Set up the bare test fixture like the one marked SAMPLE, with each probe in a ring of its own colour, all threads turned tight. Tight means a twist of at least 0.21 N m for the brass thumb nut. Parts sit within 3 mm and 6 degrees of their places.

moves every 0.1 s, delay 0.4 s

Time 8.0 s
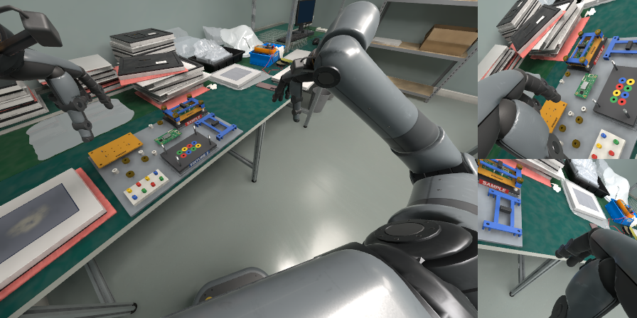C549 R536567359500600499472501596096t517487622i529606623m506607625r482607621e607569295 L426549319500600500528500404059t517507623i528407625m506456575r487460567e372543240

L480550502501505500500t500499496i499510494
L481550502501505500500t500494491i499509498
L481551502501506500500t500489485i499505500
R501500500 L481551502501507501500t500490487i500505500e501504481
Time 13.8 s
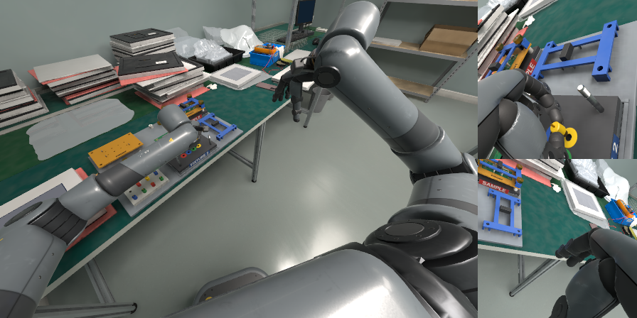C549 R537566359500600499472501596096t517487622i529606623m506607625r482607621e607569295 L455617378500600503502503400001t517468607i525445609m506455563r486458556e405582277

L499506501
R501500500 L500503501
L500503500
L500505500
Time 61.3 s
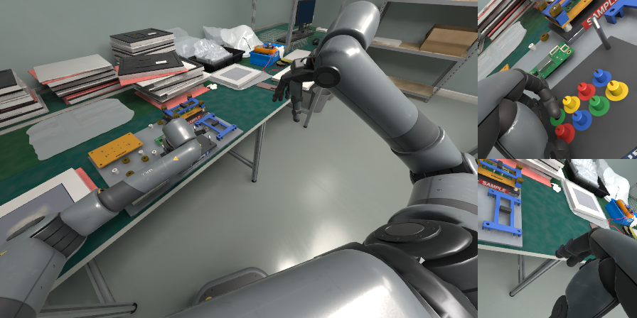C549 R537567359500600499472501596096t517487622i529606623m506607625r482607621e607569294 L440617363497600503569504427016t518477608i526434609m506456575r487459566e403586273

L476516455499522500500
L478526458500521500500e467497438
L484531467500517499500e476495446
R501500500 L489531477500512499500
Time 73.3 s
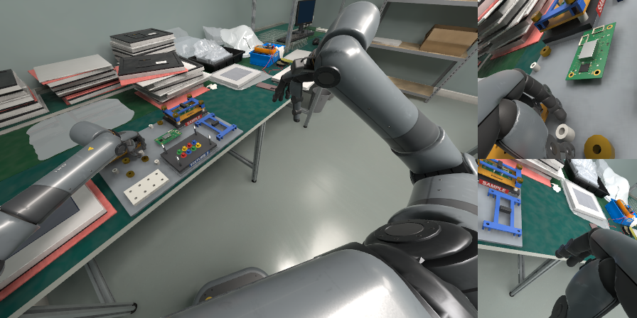C549 R537567359500600499472501596096t517487622i529606623m506607625r482607621e607569295 L393623372500600507505507400014t517475624i525433625m506456575r487460567e384579255

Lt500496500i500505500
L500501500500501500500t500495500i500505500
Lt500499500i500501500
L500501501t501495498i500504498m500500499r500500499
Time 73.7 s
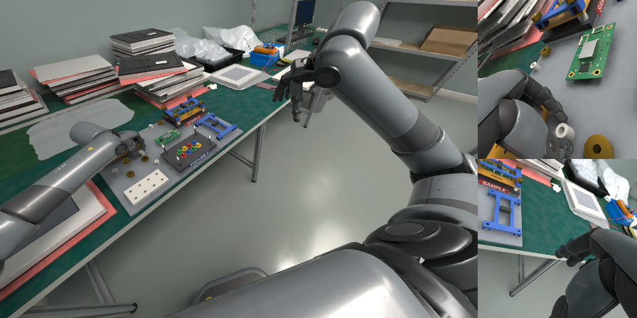C549 R537567359500600499472501596096t517487622i529606623m506607625r482607621e607569295 L393623372500600507505507400007t517470624i525438625m506456575r487460567e384579255

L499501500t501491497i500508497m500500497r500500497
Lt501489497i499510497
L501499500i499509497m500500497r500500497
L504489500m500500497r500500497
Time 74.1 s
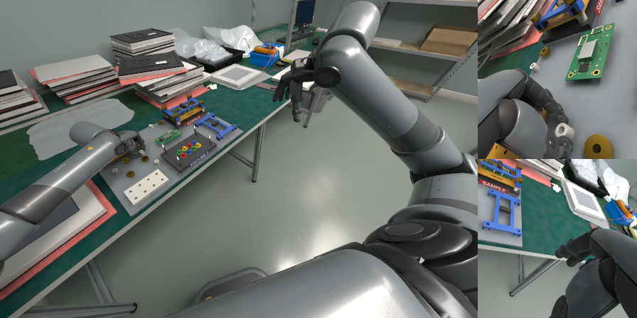C549 R537567359500600499472501596096t517487622i529606623m506607625r482607621e607569295 L393623372500600507504507400005t517469624i525440625m506456575r487460567e384579255

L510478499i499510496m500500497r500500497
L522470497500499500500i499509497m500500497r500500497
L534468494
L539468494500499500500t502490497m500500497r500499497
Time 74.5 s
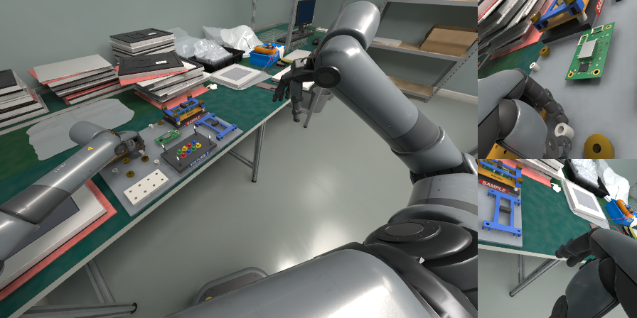C549 R537567359500600499472501596096t517487622i529606623m506607625r482607621e607569294 L394622372500600507504507400003t516468623i525441625m506456571r487460563e383578255

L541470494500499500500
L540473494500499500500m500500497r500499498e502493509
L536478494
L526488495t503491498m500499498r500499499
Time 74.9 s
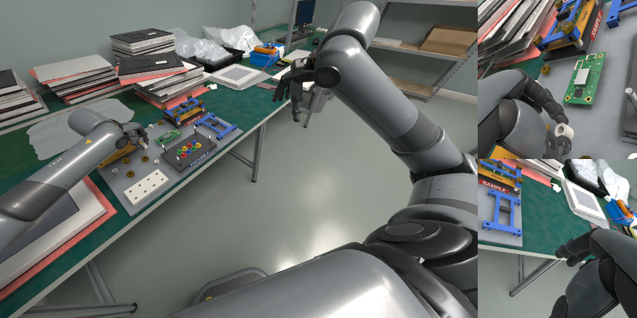C549 R537567359500600499472501596096t517487622i529606623m506607625r482607621e607569295 L406609369500600507505507400003t516468623i525441625m506456567r487459559e383576255

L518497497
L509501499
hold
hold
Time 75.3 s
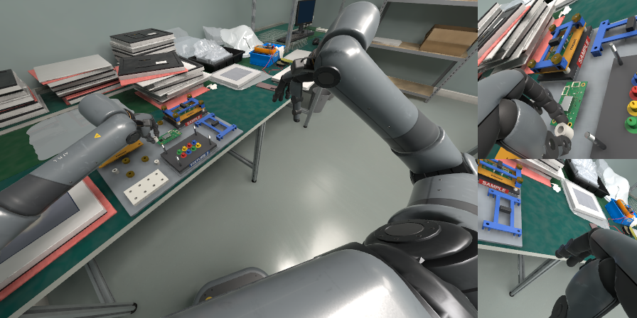C549 R537567359500600499472501596096t517487622i529606623m506607625r482607621e607569295 L421600367499600507506507400003t516467623i525440625m506456564r487458557e384574259

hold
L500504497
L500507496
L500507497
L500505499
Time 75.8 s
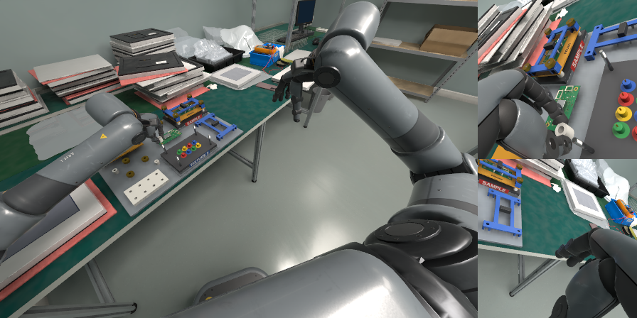C549 R537567359500600499472501596096t517487622i529606623m506607625r482607621e607569294 L423600366500600507506507400003t517468623i525440625m506455564r487458557e385575260

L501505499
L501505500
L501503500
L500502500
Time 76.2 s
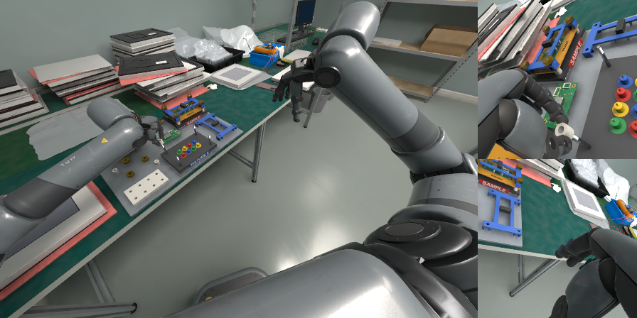C549 R537567359500600499472501596096t517487622i529606623m506607625r482607621e607569295 L423603365500600507506507400003t517468623i525440625m506455564r487458557e384576258

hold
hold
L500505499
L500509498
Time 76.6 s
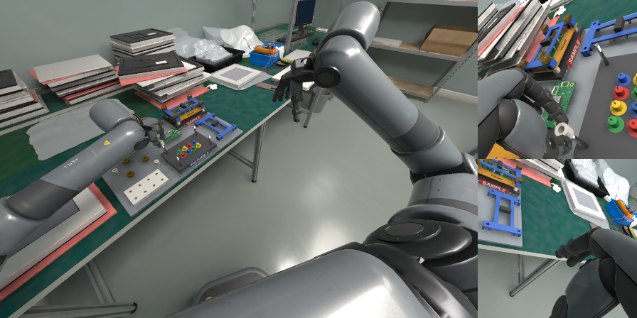C549 R537567359500600499472501596096t517487622i529606623m506607625r482607621e607569294 L423604365500600507506507400003t517468623i525440625m506455564r487458557e384577258

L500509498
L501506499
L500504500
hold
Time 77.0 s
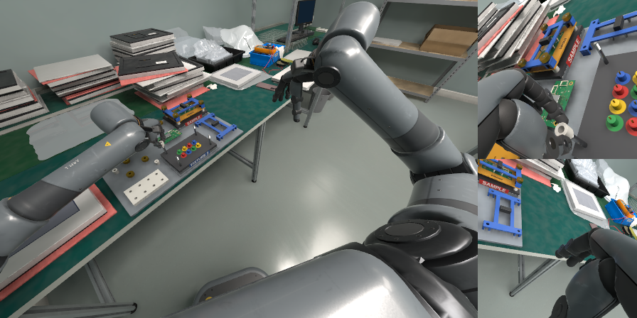C549 R537567359500600499472501596096t517487622i529606623m506607625r482607621e607569294 L423606365499600507506507400003t517467623i525440625m506455564r487458557e384577258

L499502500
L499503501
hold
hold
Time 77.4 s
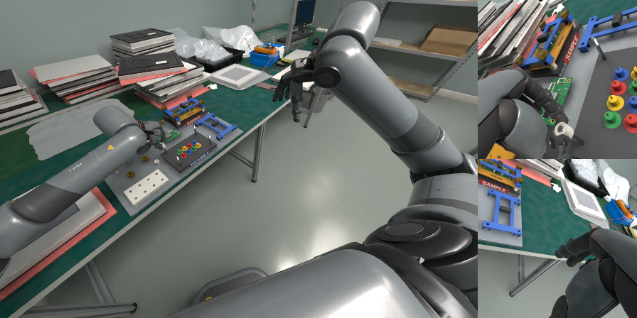C549 R537567359500600499472501596096t517487622i529606623m506607625r482607621e607569295 L423608365500600507506507400003t517467623i525440625m506455564r487458557e385578257

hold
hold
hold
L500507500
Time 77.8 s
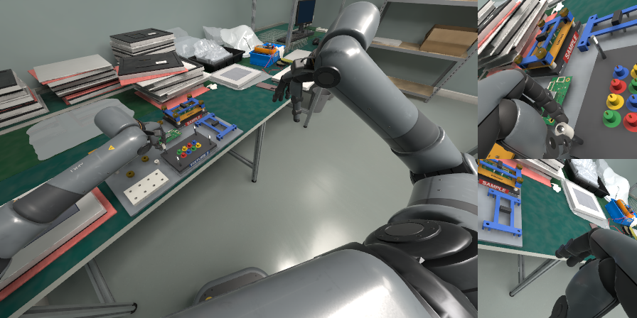C549 R537567359500600499472501596096t517487622i529606623m506607625r482607621e607569295 L423609366500600507506507400003t517467623i525440625m506455564r487458557e385578257

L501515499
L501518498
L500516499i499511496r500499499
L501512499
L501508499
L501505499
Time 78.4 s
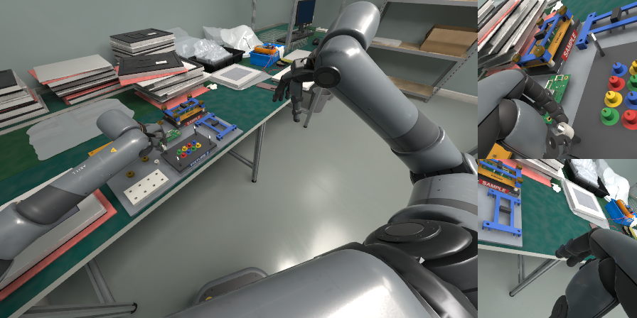C549 R537567359500600499472501596096t517487622i529606623m506607625r482607621e607569294 L423612365500600507506507400003t517467623i525440625m506455564r487458557e385580257

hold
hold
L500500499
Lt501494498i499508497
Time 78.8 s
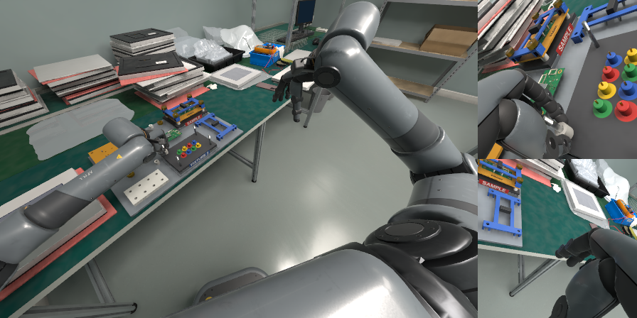C549 R537567359500600499472501596096t517487622i529606623m506607625r482607621e607569294 L423617365500600507506507400003t517467623i525440625m506455564r486457556e386582256

Lt501498499i500503499
Lt500501500i500499500
Lt500501500i500499500
Lt500502500i500499500
Lt500503500i500498500
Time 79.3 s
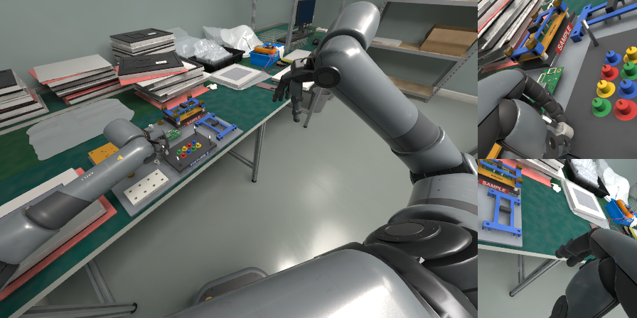C549 R537567359500600499472501596096t517487622i529606623m506607625r482607621e607569294 L423617365500600507506507400003t516467623i525439625m506455564r486457556e386582256

Lt500506500i500495500m500500502r500501502
Lt501507501i501493500m500501505r500502505
Lt501505500i501495500m500500506r500503506
Li500498500m500500506r500502507
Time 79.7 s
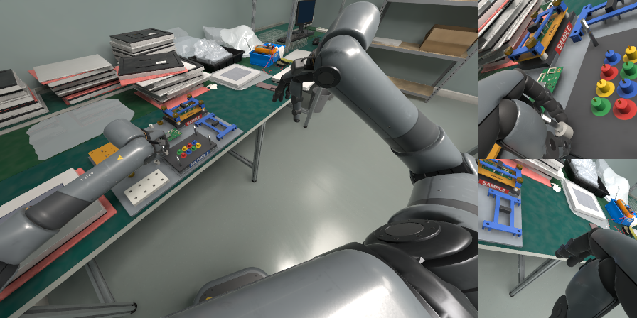C549 R537567359500600499472501596096t517487622i529606623m506607625r482607621e607569294 L423617365500600507506507400007t516469623i525437625m506455564r486457556e386582256

Lm500500506r500501505
Lt500501500r500500504
L500498500m500500503
L500488500
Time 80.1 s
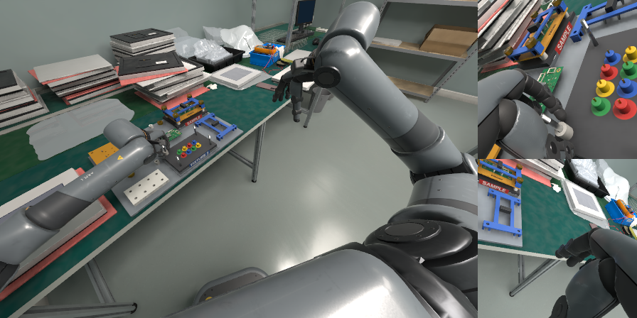C549 R537567359500600499472501596096t517487622i529606623m506607625r482607621e607569294 L423617365500600507506507400016t517476623i526431625m506456570r487460563e386582256

L500478500
L500471500
L498470499
L484477494e490485494
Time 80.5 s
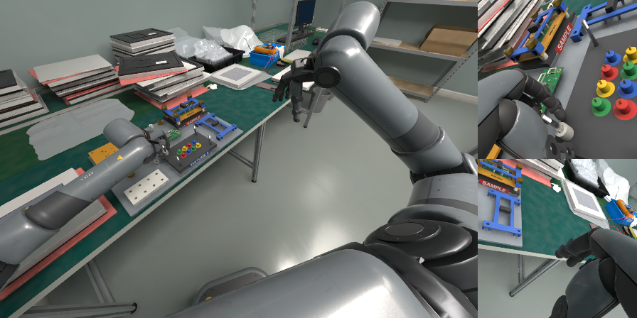C549 R537567359500600499472501596096t517487622i529606623m506607625r482607621e607569294 L423615365500600507506507400016t517476623i526431625m506456575r487460566e386581256

L469487488
R499499499 L458498483
L454506481500499500500
L454510481
